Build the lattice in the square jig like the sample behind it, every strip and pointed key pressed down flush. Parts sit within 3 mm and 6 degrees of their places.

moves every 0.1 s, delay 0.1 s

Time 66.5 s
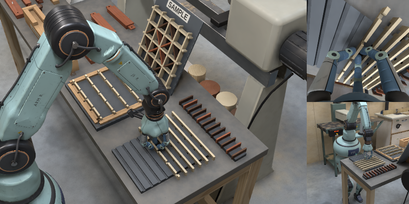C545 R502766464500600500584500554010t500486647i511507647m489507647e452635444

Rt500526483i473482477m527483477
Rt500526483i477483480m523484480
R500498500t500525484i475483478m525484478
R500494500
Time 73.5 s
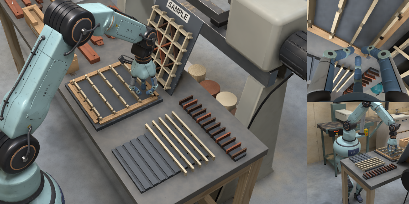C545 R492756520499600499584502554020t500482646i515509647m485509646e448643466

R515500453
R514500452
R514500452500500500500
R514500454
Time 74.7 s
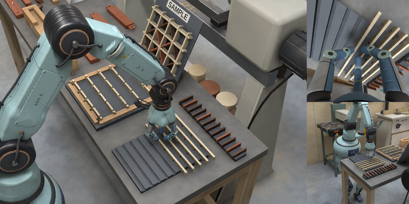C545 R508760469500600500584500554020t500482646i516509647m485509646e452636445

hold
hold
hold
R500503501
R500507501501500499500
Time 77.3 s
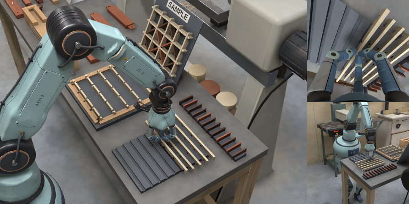C545 R508761469501600501584499554001t500489645i505505644m495505643e452636445

R491475511499494500500
R485481519499490501500
R479487526500487501500
R475493532500484500500
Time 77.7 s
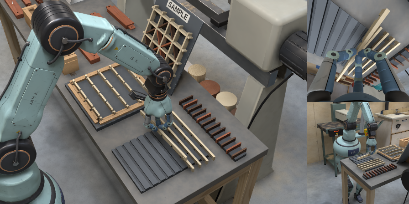C545 R504751474501600500579500561001t500488645i505505644m495505643e445632444

R472498536500482500500
R471500538500480500500
R471500537500480500500
R470500537500481500500
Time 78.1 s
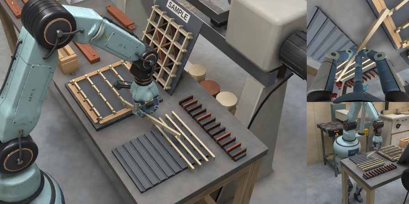C545 R492749489501600500559500580001t500488645i505505644m495505643e440630448

R470500537501481501500
R471500537501481501500
R471500537500481500500
R471501537500481500500
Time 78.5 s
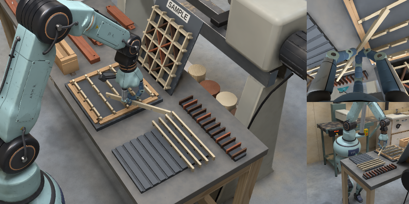C545 R477749507501600500530500595001t500488645i505505644m495505643e436631455

R471500537501481500500
R471500537501480501500
R471500537500481501500
R471500537500481500500
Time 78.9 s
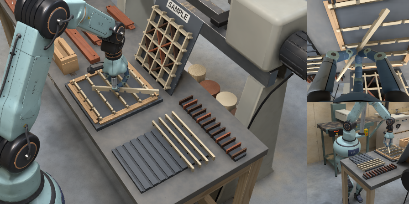C545 R465749522501600500504500600001t500488645i505505644m495505643e434633461

R470500537501481500500
R470500537501481500500
R471500537501481500500
R472501535500482500500
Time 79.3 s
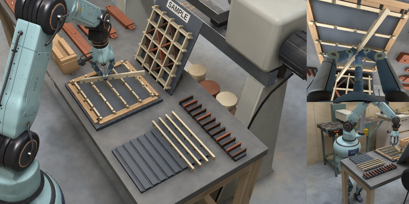C545 R452749538502600501475500597001t500488645i505505644m495505643e430637470

R475501532500483501500
R480501526501486501500
R484502520501490500500
R490506512500494500500
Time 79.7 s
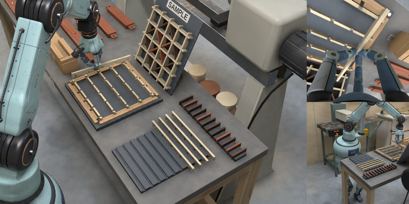C545 R440750553501600501450500587001t500488645i505505644m495505643e426643480

R495511507501496500500
R498513503
R499513500
R500511500
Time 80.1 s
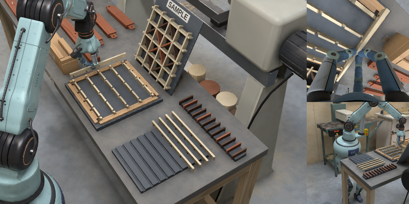C545 R438754556501600502446499584001t500488645i505505644m495505643e426646483

R501508500
R501504500
hold
hold
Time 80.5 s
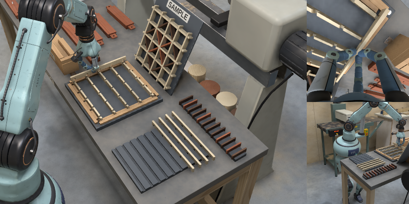C545 R438757556501600502446499584001t500488645i505505644m495505643e426646483

hold
R499503499499500499500
R499505499498501498500
R499506500499501498500
R500505500
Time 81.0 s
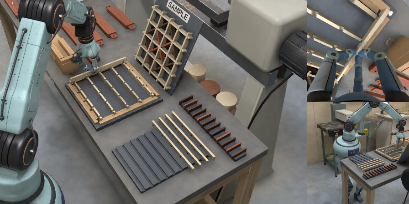C545 R438759556503600500446501584001t500488645i505505644m495505643e426647484

R500505499
R500506500
R500506500
R500505500
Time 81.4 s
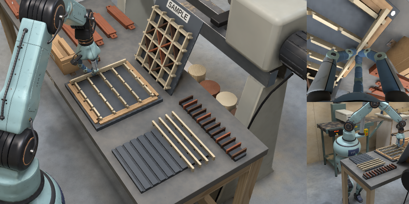C545 R438761556503600500447501584001t500488645i505505644m495505643e426648485

R500505500
R500505500
R500504500
R500503500
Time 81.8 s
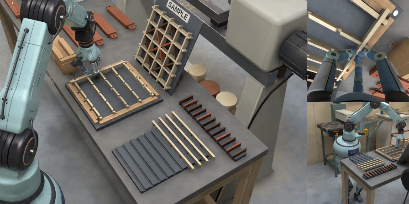C545 R438764556503600500447501584001t500488645i505505644m495505643e426649486

R500502500
hold
hold
Rt500515492i484489488m516489488
Rt500503499i497498499m503498499
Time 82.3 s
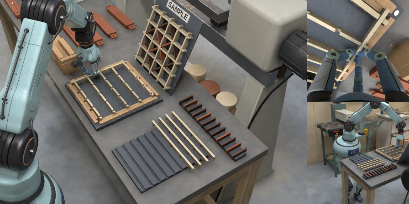C545 R438764556503600501447501585001t500488645i505505644m495505643e426649486

Rt500498500i501501500m499501500
Rt500497499i503502500m497502500
Rt500498499i503502500
hold
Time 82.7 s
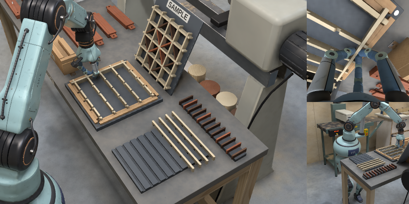C545 R438764556503600501447501584008t500484645i507507643m492507643e426649486

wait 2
Ri502501501m499501501
R500500500
R500498500i503502501m498502501
R500496500t500501500
R501493500t500500501i503501502m496501501
R502489499500501500500t500499501i504501502m495501502
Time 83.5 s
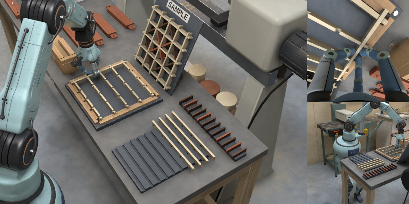C545 R438763555503600500447501584011t500484645i510508644m491508644e426649486

R504487495500503500500t500498501i504501502
R509487489500506500500i504501501m496501501
R516489482499509500500
R522493476499513500500t500499500
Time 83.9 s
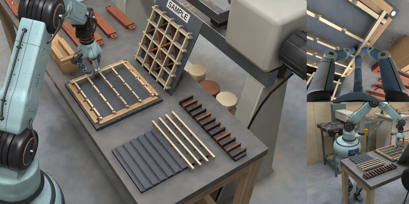C545 R440758553503600500451501587017t500483646i514509646m486509646e426646483

R527497471500516501500
R529499468500517501500
R530500467500517500500
R530500467500518500500
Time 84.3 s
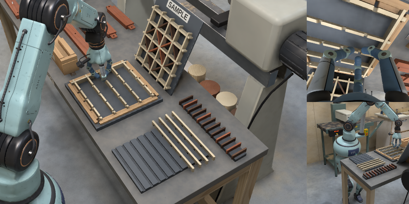C545 R451756541502600499472501596020t500482646i515510646m485509646e431641475

R530500467500518500500
R530500467500518500500
R530500468500518500500
R530499467500518500500
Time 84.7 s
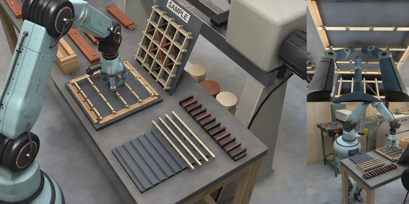C545 R465756526502600500499501600020t500482646i515510646m485509646e436637467

R529500466499518500500
R530500467499518500500
R530500467500518500500
R530500467500517500500
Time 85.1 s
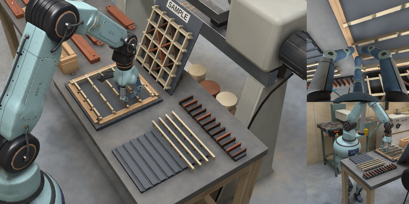C545 R478756512501600499526501596020t500482646i515510646m485509646e440635460

R530500467500518500500
R530500467500518500500
R530500467500518499500
R530500467500518499500
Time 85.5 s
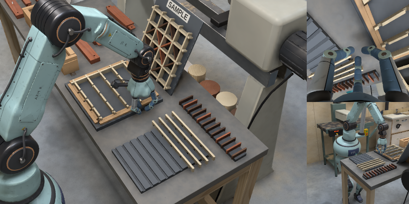C545 R492756497500600500552500586020t500482646i515510646m485509646e444635454

R530500467500518500500
R529502468500517500500
R527504470500516500500
R523506475499514500500
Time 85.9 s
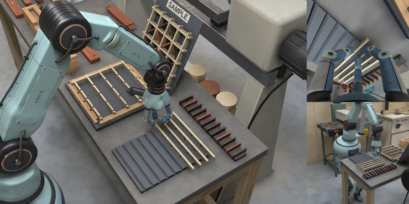C545 R506757481500600500575500566020t500482646i515510646m485509646e451636448

R518507481499510499500
R512508487500507499500
R507507492500504500500
R503505496500502500500
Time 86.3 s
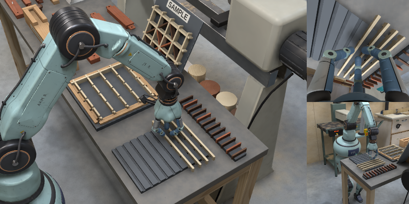C545 R513759474500600500583500555020t500482646i515510646m485509646e455638447

R501503499
hold
hold
R499504501
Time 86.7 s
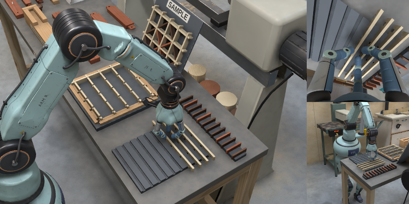C545 R514761473500600500584500554020t500482646i515510646m485509646e456639447

R499507501
R500509500
R500510500
R500508500
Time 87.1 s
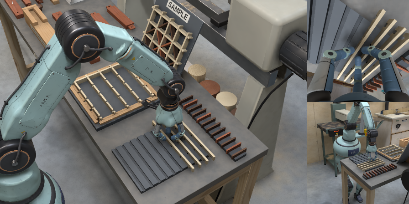C545 R514764473500600500584500554020t500482646i515510646m485509646e457640447

R500505500
R500503500
hold
hold
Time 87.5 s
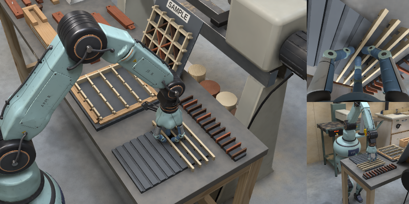C545 R514766473500600500584500554020t500482646i515510646m485509646e458641448

hold
Rt500504500i497497500m503498500
hold
Rt500504500i496497500
Rt500504500i496498500m503498500
Rt500499500i498499500m503498500
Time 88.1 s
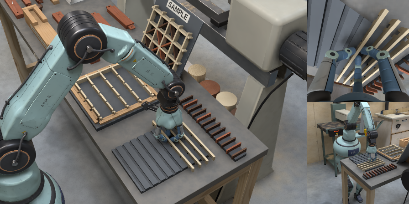C545 R514766473500600500584500554013t500486647i512507647m487508646e458641448

Rt500499500i501500500m503498500
Rt500502499i499499499m500499500
Rt500513495i486492492m512493493
Rt500522488i475485482m523486482
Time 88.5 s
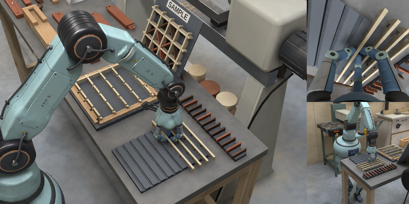C545 R514766473500600500584500554011t500485647i512507647m489507646e458641448

Rt500527483i471482475m528482475
R500497500t500526482m525483477
R500492500t500526483
R500486500
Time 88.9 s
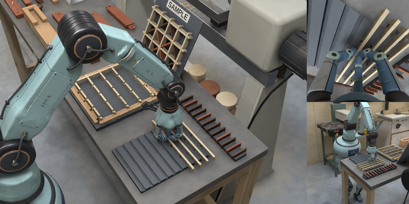C545 R514766473500600500584500554001t500489646i504506644m494506644e458641448

R500479500
R498474502500498500500
R494474506499496500500
R488477513499492500500
